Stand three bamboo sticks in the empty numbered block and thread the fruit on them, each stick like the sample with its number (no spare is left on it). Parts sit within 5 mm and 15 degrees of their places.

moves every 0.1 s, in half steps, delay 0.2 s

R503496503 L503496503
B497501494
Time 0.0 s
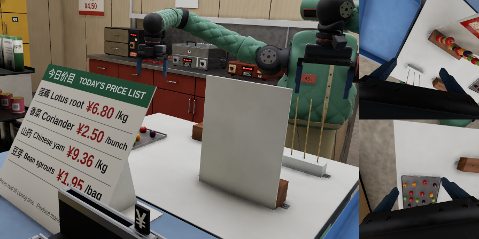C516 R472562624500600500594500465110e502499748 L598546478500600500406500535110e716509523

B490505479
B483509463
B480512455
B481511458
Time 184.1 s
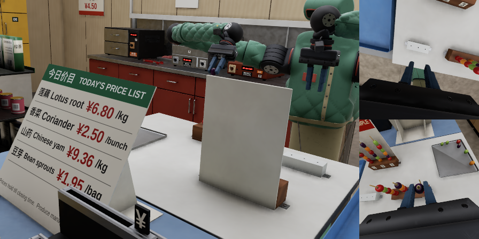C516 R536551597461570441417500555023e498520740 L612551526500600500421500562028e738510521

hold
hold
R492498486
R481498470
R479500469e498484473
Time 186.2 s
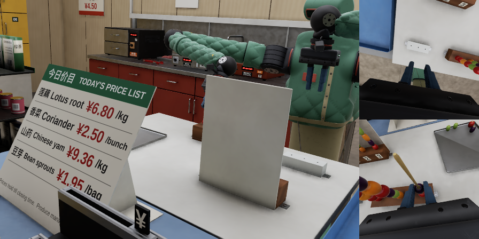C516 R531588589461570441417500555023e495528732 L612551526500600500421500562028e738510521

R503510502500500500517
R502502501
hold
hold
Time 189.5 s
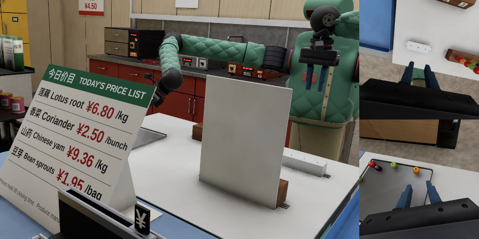C516 R455601611431571514520499598037e494531727 L612551526500600500421500562028e739510521

R439510508499510502500
R461508507500506500500
R478506506500504500500
R492502502
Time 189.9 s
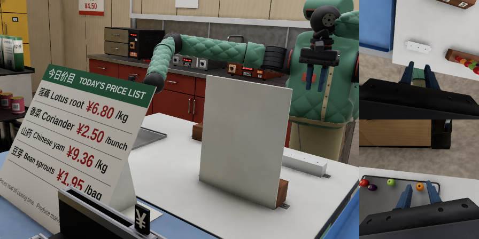C516 R438606613433571522531500595037e493532723 L612551526500600500421500562028e739510521

R497498501
hold
R502496501
hold
hold
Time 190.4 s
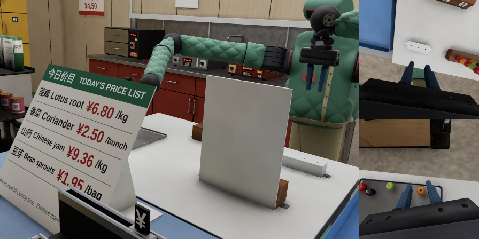C516 R436607613433571523532500595037e493532722 L612551526500600500421500562028e739510521

R502514501
R502532501
R502538501
R502534501
R503522499
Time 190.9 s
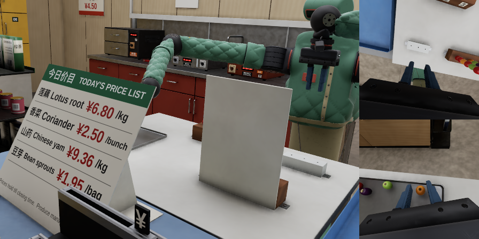C516 R436613613433571523532500595037e493534721 L612551526500600500421500562028e739510521

R503508499
hold
R503496502
R503496502500500500485
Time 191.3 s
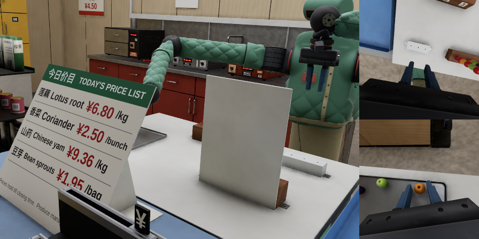C516 R436617613433571523532500595037e493535720 L612551526500600500421500562028e739510521

hold
hold
hold
hold
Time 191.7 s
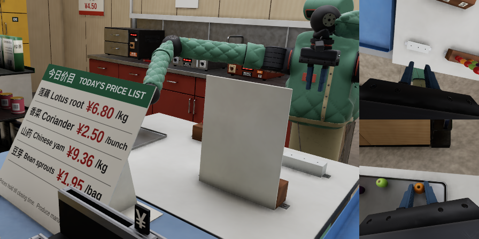C516 R436617613433571523532500595025e493535720 L612551526500600500421500562028e739510521

R502496501500500500496
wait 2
R503474502
R506450501
R523428497500492500500
R543418491500482500500
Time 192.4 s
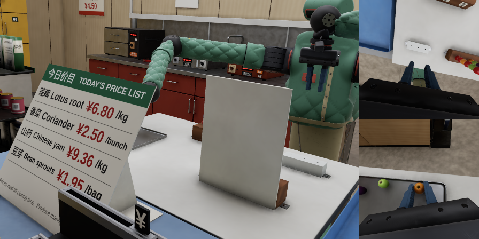C516 R436612613433571522532500595025e493534721 L612551526500600500421500562028e739510521

R564420490499474502500
R581432490500468500500
R588438490500466500500e506490534
R591440489500464500500e506490529
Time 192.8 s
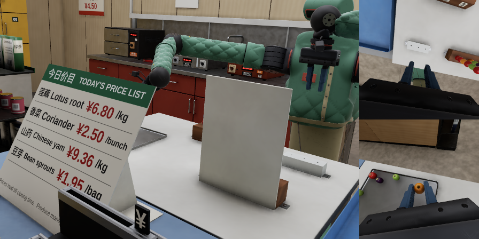C516 R449596611430571509514500599025e494533731 L612551526500600500421500562028e739510521

R594442491502464501500e505496526
R593442493500466500500e505498526
R593442493500466500500
R590442493500466500500
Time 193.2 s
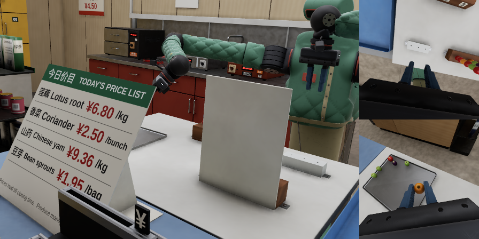C516 R469583609430570490487500599025e496532740 L612551526500600500421500562028e739510521

R596442492500464500500
R596442492501464498500
R595442489501464498500
R597444486500464500500e501484503
